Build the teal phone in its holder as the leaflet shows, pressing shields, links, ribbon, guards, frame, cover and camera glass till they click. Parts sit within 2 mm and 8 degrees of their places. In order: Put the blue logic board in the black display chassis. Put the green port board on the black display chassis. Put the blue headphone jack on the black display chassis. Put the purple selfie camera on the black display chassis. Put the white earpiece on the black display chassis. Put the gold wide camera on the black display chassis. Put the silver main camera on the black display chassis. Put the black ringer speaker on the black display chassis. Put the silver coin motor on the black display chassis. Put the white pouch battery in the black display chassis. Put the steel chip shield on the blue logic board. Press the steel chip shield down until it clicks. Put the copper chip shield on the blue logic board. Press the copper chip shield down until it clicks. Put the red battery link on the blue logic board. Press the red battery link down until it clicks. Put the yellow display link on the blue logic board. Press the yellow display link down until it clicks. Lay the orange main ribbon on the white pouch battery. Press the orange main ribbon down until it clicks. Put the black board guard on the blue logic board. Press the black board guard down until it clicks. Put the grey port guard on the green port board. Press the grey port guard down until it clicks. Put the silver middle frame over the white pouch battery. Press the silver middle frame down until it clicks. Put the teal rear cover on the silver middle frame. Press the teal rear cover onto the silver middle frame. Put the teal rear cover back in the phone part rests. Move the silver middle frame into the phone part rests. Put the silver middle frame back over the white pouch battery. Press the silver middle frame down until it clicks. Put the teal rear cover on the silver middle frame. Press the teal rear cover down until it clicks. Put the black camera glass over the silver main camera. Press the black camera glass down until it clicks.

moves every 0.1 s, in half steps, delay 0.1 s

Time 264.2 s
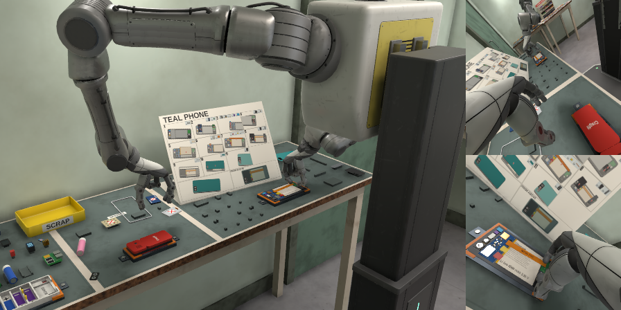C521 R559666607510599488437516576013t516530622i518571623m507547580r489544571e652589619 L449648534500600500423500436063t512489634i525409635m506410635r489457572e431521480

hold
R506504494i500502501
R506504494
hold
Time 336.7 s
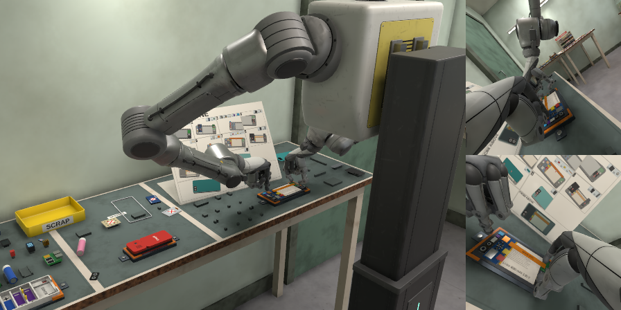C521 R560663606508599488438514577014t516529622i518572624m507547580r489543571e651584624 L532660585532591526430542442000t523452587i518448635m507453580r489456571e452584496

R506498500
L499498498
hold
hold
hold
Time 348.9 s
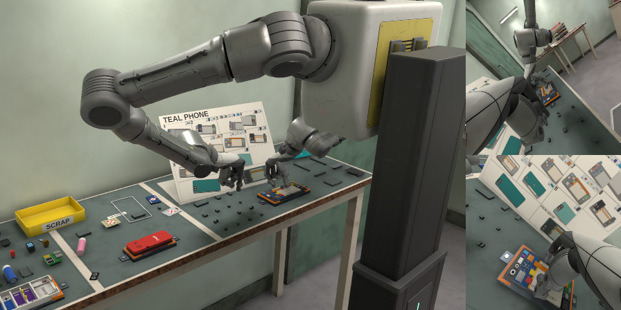C521 R541664595511599488437517576014t516529622i518572624m507547580r489543571e631595621 L503649559519597517426526438000t522452587i519449634m507453580r489456571e435555478

R492500494 L419494435490502509500
R500502500 L415494442490500509500
L411496450489500512500
L405498456489500512500
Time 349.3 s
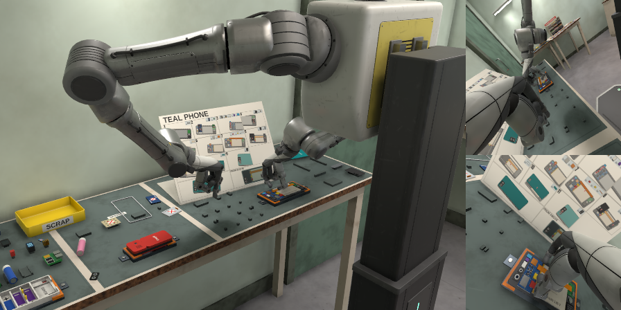C521 R540664595511599488437516576014t516529622i518572624m507547580r489543571e630596620 L485648547513599511424516437000t522452587i519449634m507453580r489456571e432540473

L404498460490502509500
L403500463490500509500
L403500463491500511500
L412500466491500511500
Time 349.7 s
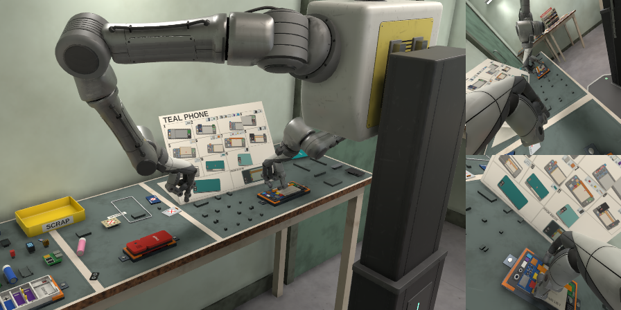C521 R540664595511599488437516576014t516529622i518572624m507547580r489543571e630596620 L465648539506600505424508436000t522452587i519449634m507453580r489456571e431528474

L426498470492500509500
L447498478494500506500e500484506
L466498485495502504500e500498500
Re494496506 L483500493497500503500e501502502
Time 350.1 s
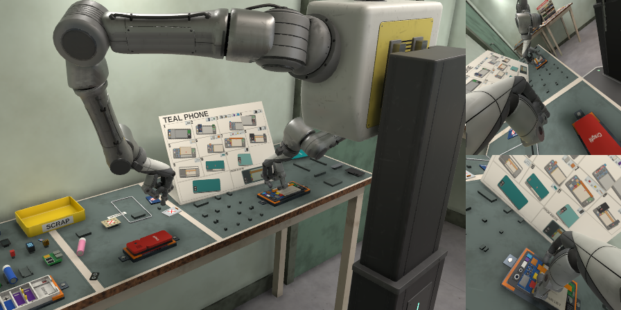C521 R540665595511599488437516576014t516529622i518572624m507547580r489543571e630596620 L452648534502600501423502436000t522452587i519449634m507453580r489456571e431524474

hold
hold
hold
hold
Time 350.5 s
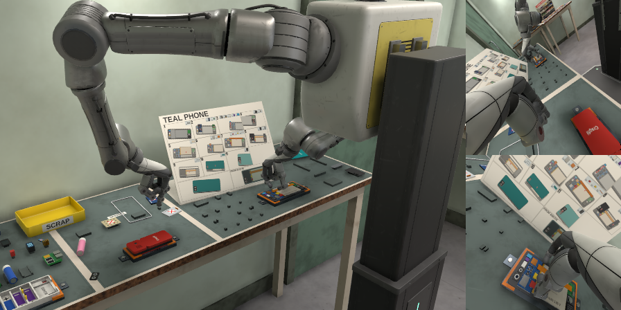C521 R540664595511599488437516576014t516529622i518572624m507547580r489543571e630596621 L451648534501600500423501436000t522452587i519449634m507453580r489456571e431524474

hold
hold
R504498501 L504498501
hold
L504498501
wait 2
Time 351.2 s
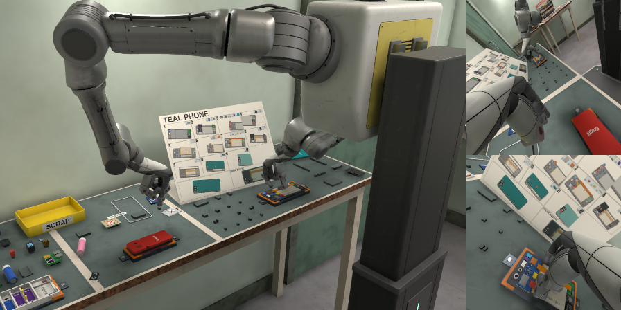C521 R540664595511599488437516576014t516529622i518572624m507547580r489543571e630596621 L452648534501600500423501436000t522452587i519449634m507453580r489456571e431524475

R501504498
R503508497500502500500
R505510496
R505510496
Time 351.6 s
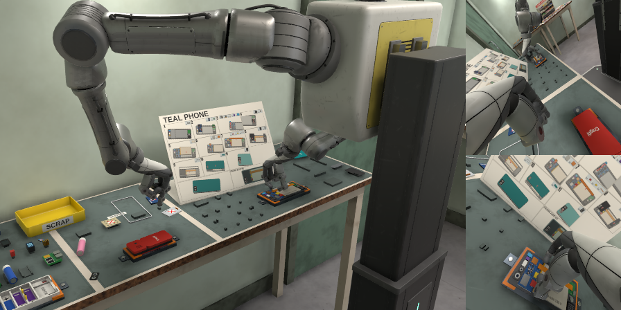C521 R540666594511599487437516576014t516529622i518572624m507547580r489543571e630596620 L452648534501600500423501436000t522452587i519449634m507453580r489456571e431524475

R505506496
R506502494
R506500494
R506500494
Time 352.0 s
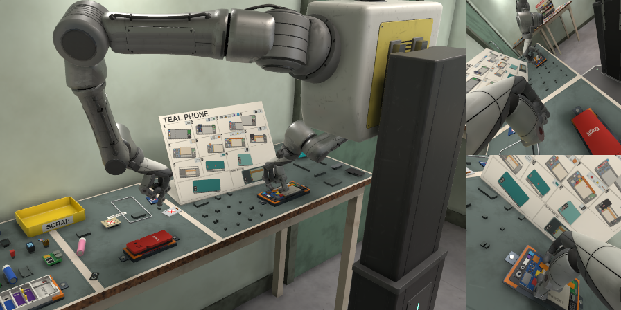C521 R541667594511599488437516576014t516529622i518572624m507547580r489543571e630597619 L452648534501600500423501436000t522452587i519449634m507453580r489456571e431524475

hold
Ri499500500
hold
hold
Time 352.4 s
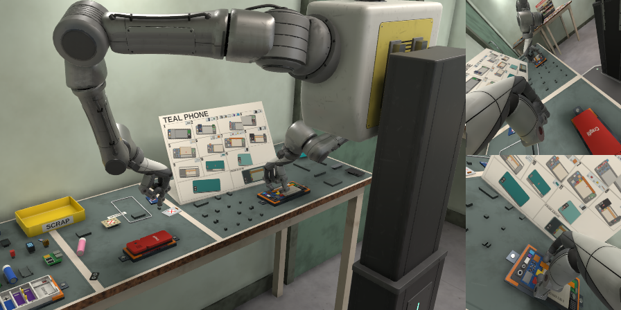C521 R541667593511599488437516576014t516529622i518572624m507547580r489543571e631597619 L452648534501600500423501436000t522452587i519449634m507453580r489456571e431524475

hold
hold
hold
R501500502
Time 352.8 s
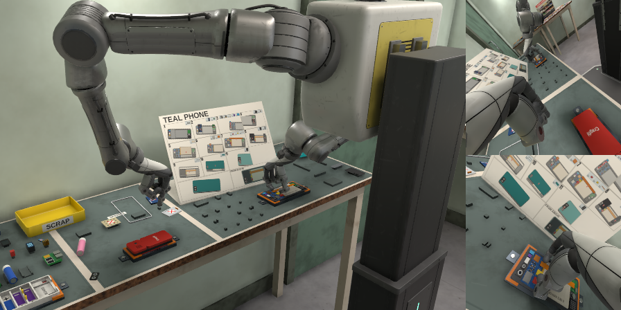C521 R541667593511599488437516576014t516529622i518572624m507547580r489543571e631597619 L452648534501600500423501436000t522452587i519449634m507453580r489456571e431524475

R499498504i500499500
R499492504
R499486502
R500478500
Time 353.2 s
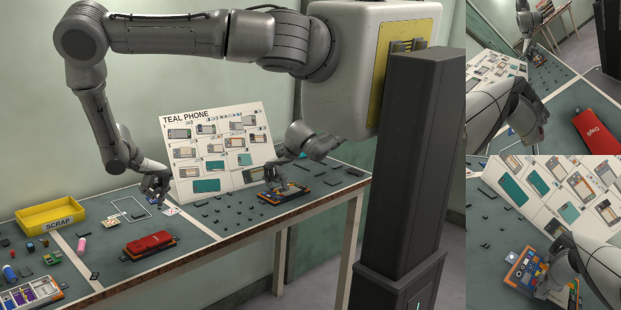C521 R541665594511599487437517576014t516529622i518572624m507547580r489543571e630597620 L452648534501600500423501436000t522452587i519449634m507453580r489456571e431524475

R502474499
R502482499
hold
R502498499
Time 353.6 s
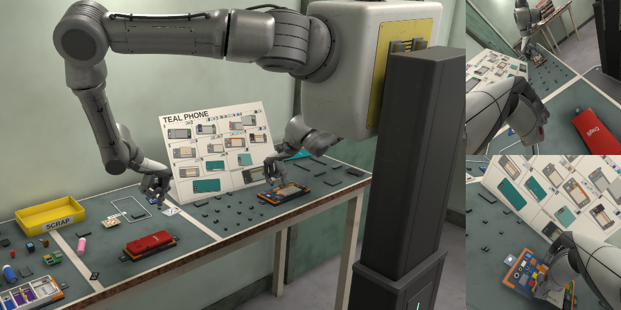C521 R541662594511599487437516576014t516529622i518572624m507547580r489543571e630596621 L452648534501600500423501436000t522452587i519449634m507453580r489456571e431524475

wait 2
Rt499498503i499505504
Rt497487510i498518511
Rt494472512i498531511
Rt494467507i500533505
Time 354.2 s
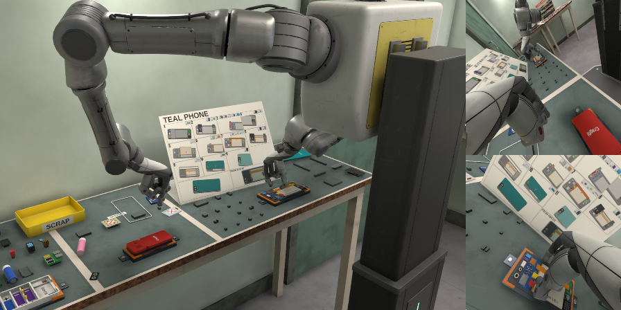C521 R541662594511599487437516576035t513517632i515590635m507547580r489543571e630596621 L452648534501600500423501436000t522452587i519449634m507453580r489456571e431524475

Rt496473501i501522500
hold
hold
hold
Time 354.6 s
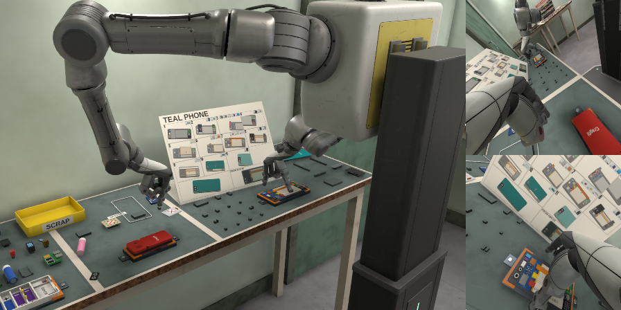C521 R541662594511599487437516576072t509490633i516611635m507547580r489543571e630596621 L452648534501600500423501436000t522452587i519449634m507453580r489456571e431524475

R515490508t501503501i500498501
R533482519501500502500t501507501i500495501e531474518
R559484536503500503500t502510501i500492501e561458521
R580490551503500503500t502511500i500490500e585448518
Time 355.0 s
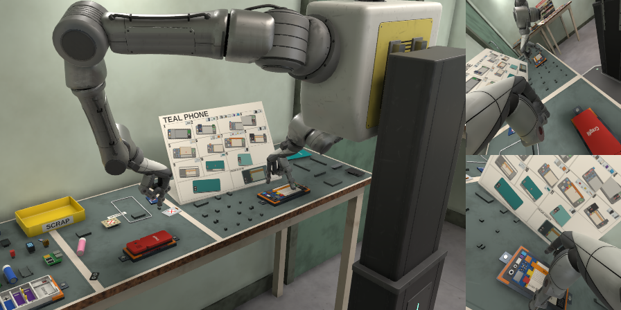C521 R547660598510599488437515576062t510497634i516605636m507547580r489543571e637591623 L451648534501600500423501436000t522452587i519449634m507453580r489456571e431524475

R593496557503500503500t500504501i500494501e598440514
R595496559504500505500t501526500i501473500m500500498r500500498e597434510
R593498559506500505500t500500499i500501499m500500501r500500501e592430505
R591496558505500503500t500496498i500504498r500500501e584428501
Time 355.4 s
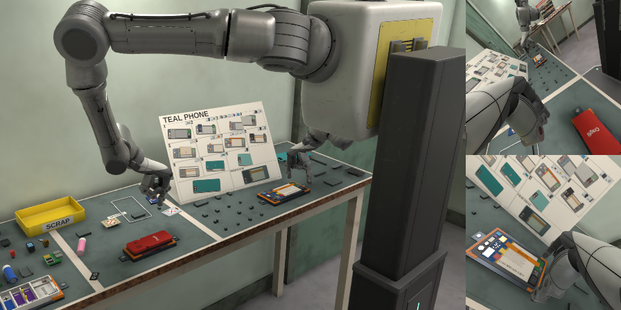C521 R565659610507599491437511577035t513515635i517585637m507547579r489543570e657578625 L452648534501600500423501436000t522452587i519449634m507453580r489456571e431524475

R593496557505500503500t498492499i499510499e580424496
R593496559503500503500t500501500i499498500e575422492
R593498559503500503500t500501500i500499500e567426488
R593498557506500505500t500498500i500502500e561426488
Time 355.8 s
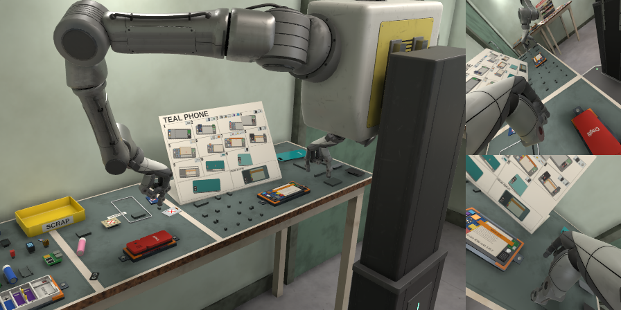C521 R584658622505600494437508577047t511507634i516594636m507547581r489543572e673562623 L452648534501600500423501436000t522452587i519449634m507453580r489456571e431524475

R593496557506500505500
R593496557505500503500
R591496558503502503500
R591496558503502503500
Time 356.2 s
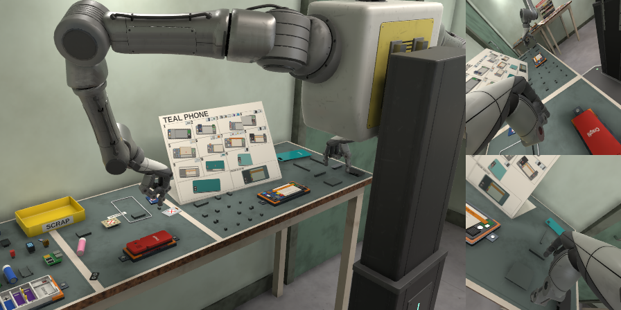C521 R603658634502600497436504577051t511504634i516597636m507547581r489543572e684548619 L452648534501600500423501436000t522452587i519449634m507453580r489456571e431525475

R593496557506500505500
R590498554e527460479
R572498543503500503500e518474484
R549498531
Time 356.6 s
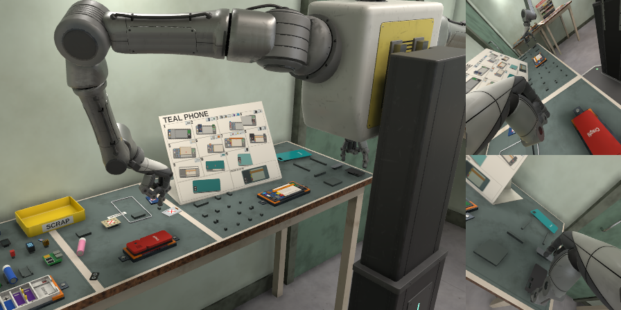C521 R622657646500600500436500577051t511504634i516597636m507547581r489543572e690539614 L452648534501600500423500436000t522452587i519449634m507453580r489456571e431524475

R530498516502500501500
R516498510
R507498504
R504498501
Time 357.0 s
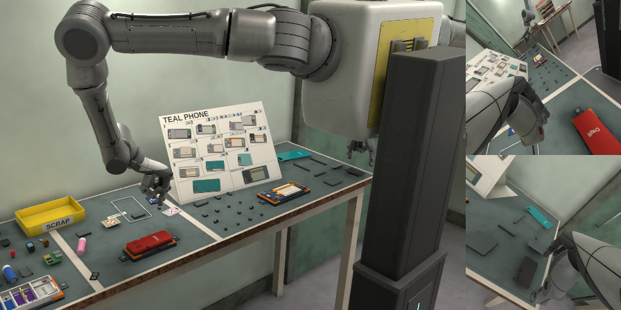C521 R625658648499600501436499577051t511504634i516597636m507547581r489543572e691539612 L452648534501600500423500436000t522452587i519449634m507453580r489456571e431525475

hold
hold
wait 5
R499496498
hold
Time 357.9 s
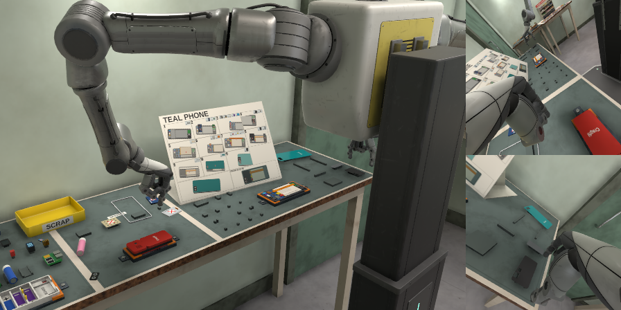C521 R625657648499600501436499577051t511504634i516597636m507547581r489543572e691538612 L452648534501600500423500436000t522452587i519449634m507453580r489456571e431524475

hold
hold
R493508492
R485520486501500502500
R478534482
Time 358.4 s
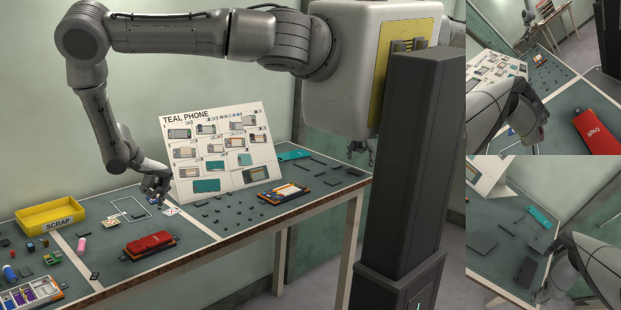C521 R623659647499600501436499577051t511504634i516597636m507547581r489543572e691541612 L452648534501600500423500436000t522452587i519449634m507453580r489456571e431524475

R476542482
R484536488502500499500
R494524495
R499512498
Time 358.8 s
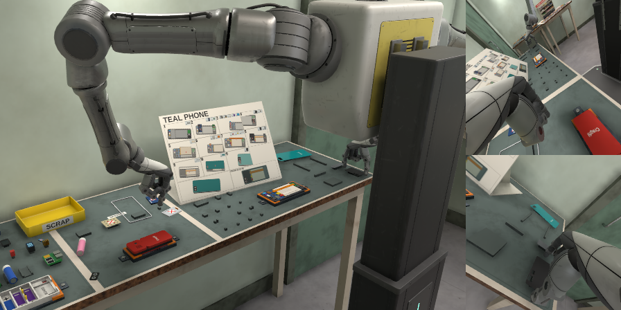C521 R620667645499600502436498577051t511504634i516597636m507547581r489543572e690549612 L452648534501600500423500436000t522452587i519449634m507453580r489456571e431524475

R501506498
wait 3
Rt500502500i500498500
Rt500503500i500497500
hold
Rt500503500i500497500
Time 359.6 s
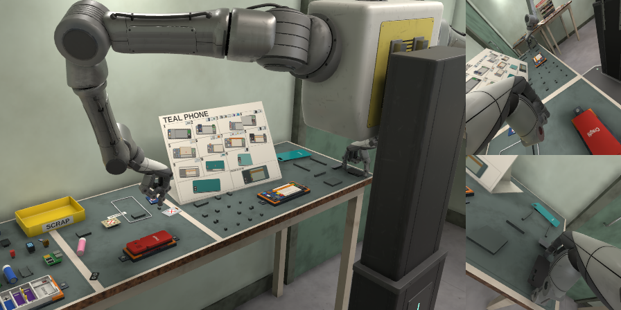C521 R620668645499600502436498577047t511507634i516594636m507547581r489543572e690550611 L452648534501600500423500436000t522452587i519449634m507453580r489456571e431524475

Rt500503500i500497500
Ri500497500
Rt500503500i500496500
hold
Rt500498500i500501500
Rt499500500i501500500m500500499r500500499
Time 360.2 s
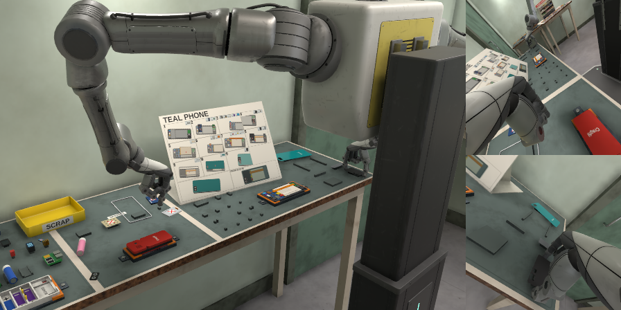C521 R620668645499600502436498577044t512509634i516591636m507547581r489543572e690550611 L452648534501600500423500436000t522452587i519449634m507453580r489456571e431524475

R499496498m500500498r500500498
R499494498i500499500
R499490498m500500498
R501484498r500500499
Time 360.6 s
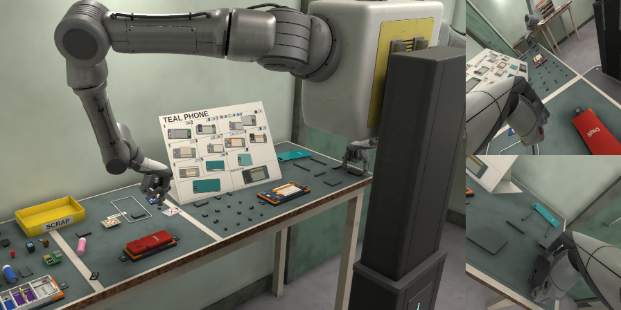C521 R620667645499600502436498577045t512508634i516591636m507547578r489543570e690550612 L452648534501600500423500436000t522452587i519449634m507453580r489456571e431524475

R501476498
R499468496e497470511
R486468488e494472514
R463474474e486492517
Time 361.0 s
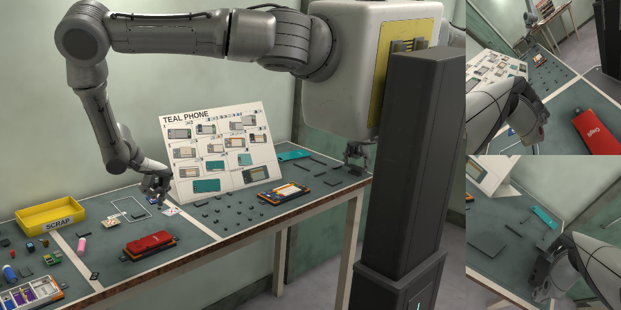C521 R619661644499600502436498577045t512508634i516591636m507547578r489543569e690544613 L452648534501600500423500436000t522452587i519449634m507453580r489456571e431525475

R441486457e481512518
R424492444
R416496438
R413498435
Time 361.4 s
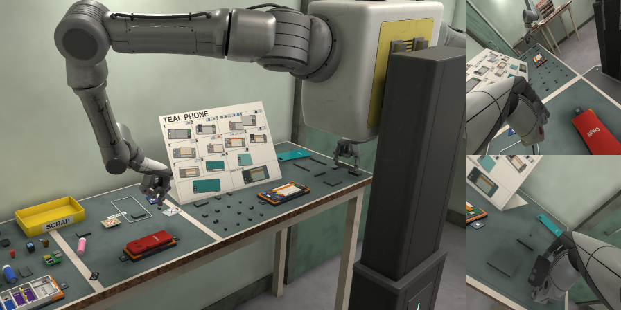C521 R602660633499600502436498577045t512508634i516591636m507547578r489543569e685550616 L452648534501600500423500436000t522452587i519449634m507453580r489456571e431524475

R411500435e460568514
R414500436
R414498438
R414498436
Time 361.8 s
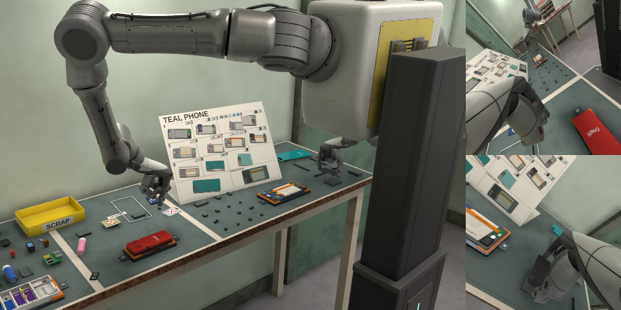C521 R586660622499600502436498577045t512508634i516591636m507547578r489543569e677565618 L452648534501600500423500436000t522452587i519449634m507453580r489456571e431524475

R412498437498500501500e437580505
R414498436e429580501
R414498438500500500500e424580496
R414498436e419580489
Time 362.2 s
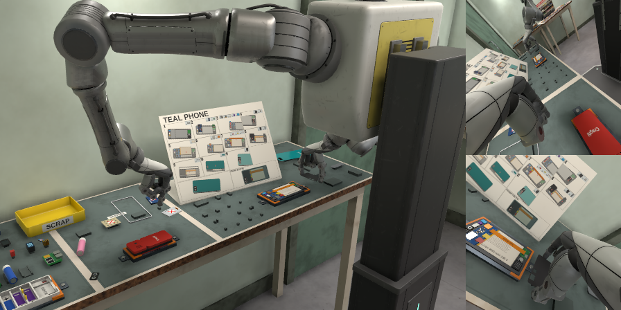C521 R568660609499600501436499577045t512508634i516591636m507547578r489543569e664582618 L452648534501600500423500436000t522452587i519449634m507453580r489456571e431524475

R414498436e414576486
R414498438e411574481
R414500438e408568478
R416500438e404562473
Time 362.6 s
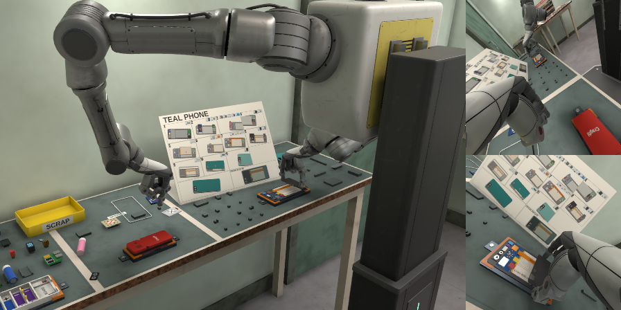C521 R550660597499600501436499577045t512508634i516591636m507547578r489543569e646597614 L452648534501600500423501436000t522452587i519449634m507453580r489456571e431524475

R427500445e415550474
R448506459e439534477
R470510478e464520486
R491514492
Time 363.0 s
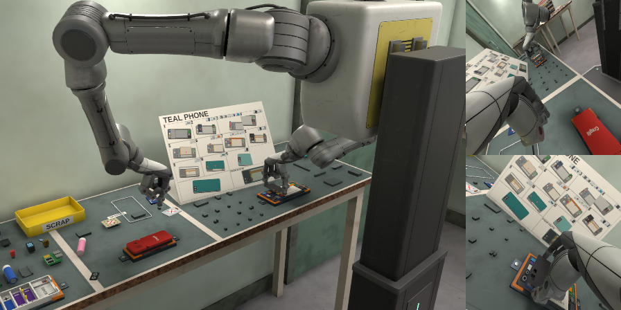C521 R537661589499600501436499577045t512508634i516591636m507547578r489543569e632605610 L451648534501600500423501436000t522452587i519449634m507453580r489456571e431524475

R501512498
R504506501
R502502499
hold
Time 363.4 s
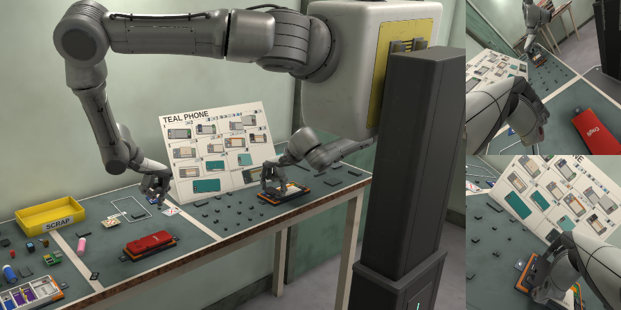C521 R537663588499600501436499577045t512508634i516591636m507547578r489543569e632606609 L452648534501600500423501436000t522452587i519449634m507453580r489456571e431524475

R502500499
hold
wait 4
R504498501
hold
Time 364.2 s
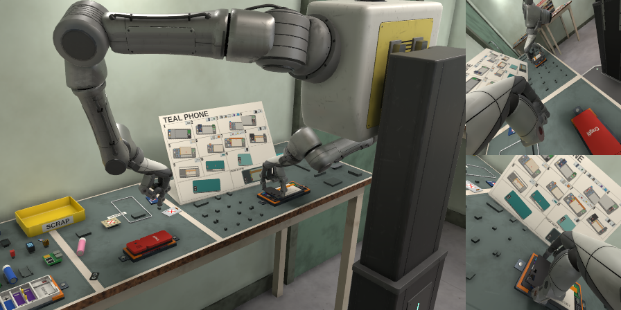C521 R537663589499600501436499577045t512508634i516591636m507547578r489543569e632606609 L452648534501600500423501436000t522452587i519449634m507453580r489456571e431524475

hold
R502500499
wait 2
R499502498
R499506498
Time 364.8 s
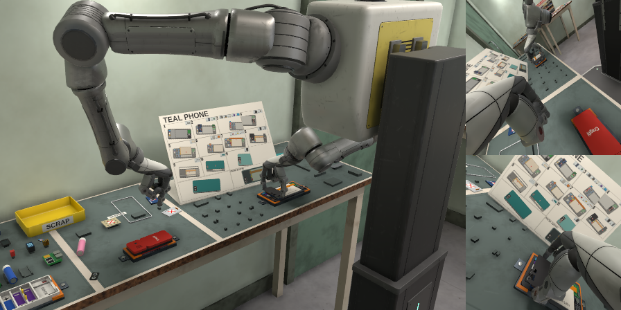C521 R537663589499600501436499577045t512508634i516591636m507547578r489543569e632606609 L452648534501600500423501436000t522452587i519449634m507453580r489456571e431524475

R499508498
R502508499500502500500
R502506499
R502506501
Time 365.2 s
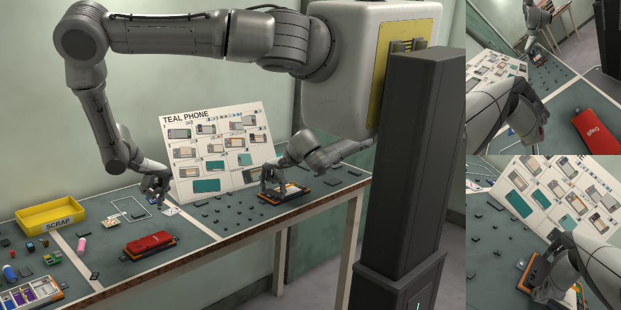C521 R537665588499600501437499578045t512508634i516591636m507547578r489543569e632606608 L452648534501600500423501436000t522452587i519449634m507453580r489456571e431524475

hold
hold
R502500499i500501500
Rt500498500i500503500m500500502r500500501
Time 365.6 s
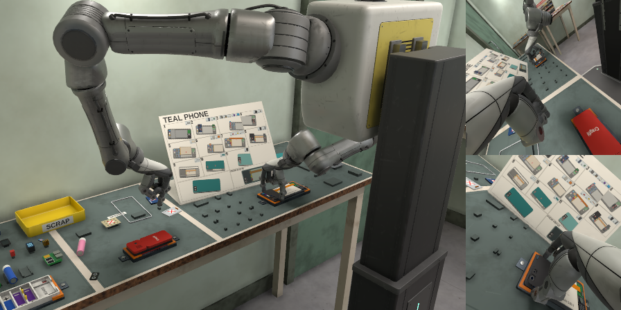C521 R537666588499600501437499578045t512508634i516591636m507547578r489543569e632607608 L452648534501600500423501436000t522452587i519449634m507453580r489456571e431524475

Rt500497500i500505500r500500502
hold
R502494499
R504486499
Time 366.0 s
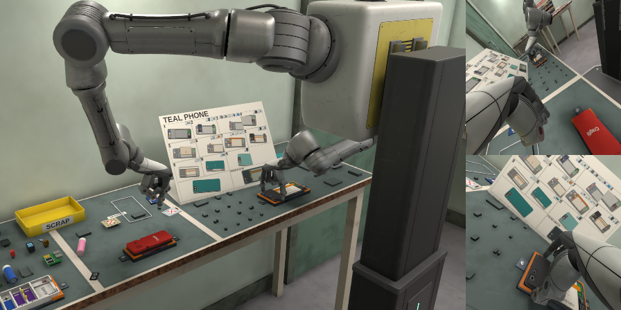C521 R537666588499600501437499578049t511505634i516596636m507547580r489543571e632607608 L452648534501600500423501436000t522452587i519449634m507453580r489456571e431524475

R504476499
R506470498498500501500e499490511
R522478489495500497500e507490510
R542488479491498492500
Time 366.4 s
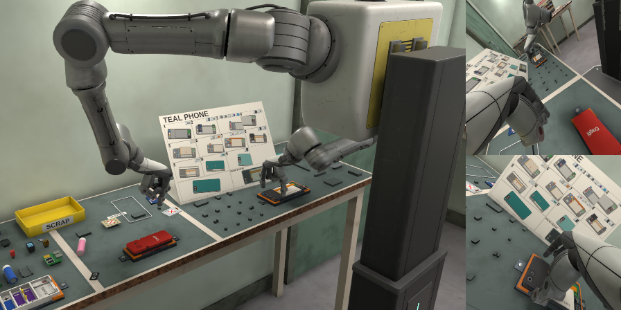C521 R537661588499600500437499578050t511505634i516596636m507547580r489543571e633605609 L452648534501600500423501436000t522452587i519449634m507453580r489456571e431524475

R547496475491498490500
R541496477491500492500
R529498485494500494500
R518500490
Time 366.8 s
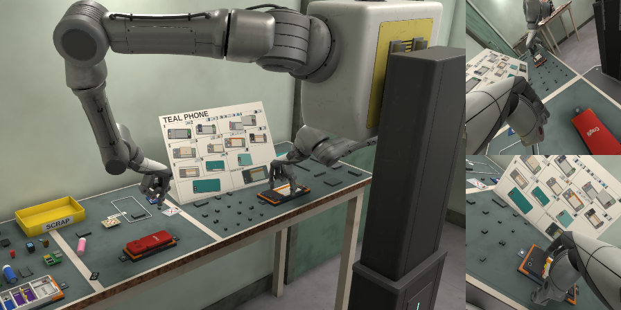C521 R546660583505600494437508577050t511505634i516596636m507547580r489543571e638605609 L452648534501600500423501436000t522452587i519449634m507453580r489456571e431524475

R507500496498500499500
hold
hold
hold
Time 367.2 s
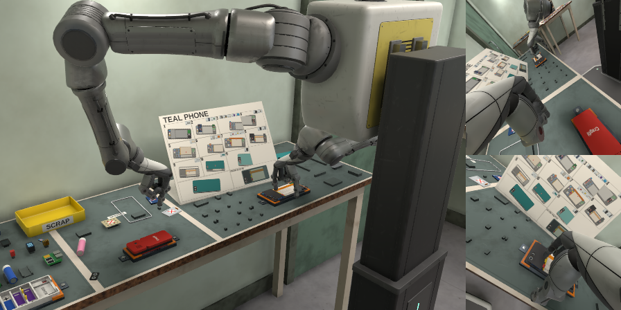C521 R547660582506600493437509577050t511505634i516596636m507547580r489543571e639605608 L452648534501600500423501436000t522452587i519449634m507453580r489456571e431524475

R491500492
R483504484500498500500e474508497
R486506488
R496508495
